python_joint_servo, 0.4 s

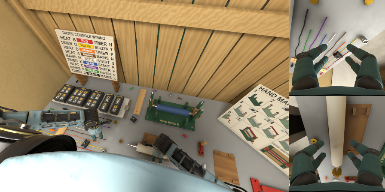R joints -1 20 -62 106 8 -88 63, 217 -40 891, 0 -1 -100, 100 1 0, 61, tips 18 -38 131, 19 38 131, -19 38 131, -19 -38 131. L joints 10 74 -66 118 41 -67 92, 225 352 915, -11 18 -98, -80 -60 -2, 46, tips 18 31 131, 19 -31 131, -19 -31 131, -19 31 131. Torso joints 929. Base. Camera 118 18 1617, 53 13 -84, 24 -97 0
right.servo_j([-0.025, 0.351, -1.077, 1.853, 0.140, -1.541, 1.093])
right.gripper.move(0.061)
right.move_thumb(0.018, -0.038, 0.131)
right.move_index(0.019, 0.038, 0.131)
right.move_middle(-0.019, 0.038, 0.131)
right.move_ring(-0.019, -0.038, 0.131)
left.servo_j([0.175, 1.300, -1.152, 2.062, 0.711, -1.168, 1.613])
left.gripper.move(0.046)
left.move_thumb(0.018, 0.031, 0.131)
left.move_index(0.019, -0.031, 0.131)
left.move_middle(-0.019, -0.031, 0.131)
left.move_ring(-0.019, 0.031, 0.131)
torso.move(0.929)
base.move(0.000, 0.000, 0.000)

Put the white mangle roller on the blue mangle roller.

right.servo_j([-0.030, 0.353, -1.076, 1.855, 0.140, -1.531, 1.096])
right.move_thumb(0.018, -0.039, 0.131)
right.move_index(0.019, 0.039, 0.131)
left.servo_j([-0.075, 1.554, -1.216, 1.894, 0.708, -0.453, 2.151])
